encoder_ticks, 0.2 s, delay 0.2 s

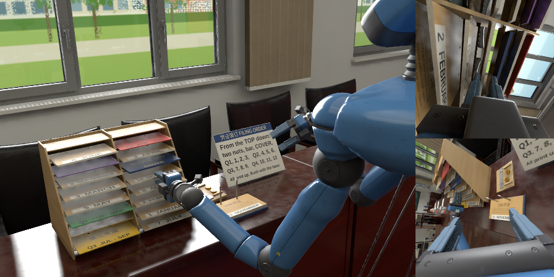R joints 4 32 121 50 -105 -150, 589 -87 1031, 49 70 -51, 25 -68 -69, 94. L joints 16 20 96 34 -31 60, 745 343 945, 100 -1 0, 0 0 100, 20. Torso joints 501. Base. Camera -483 953 1509, 79 -53 -30, -57 -82 -3
2094,2417,3426,2615,850,344,94,2233,2278,3144,2434,1695,2730,20,501,0,0,2048

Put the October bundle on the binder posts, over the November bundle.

2094,2417,3426,2616,850,344,94,2223,2317,3082,2438,1719,2720,20,501,0,0,2048
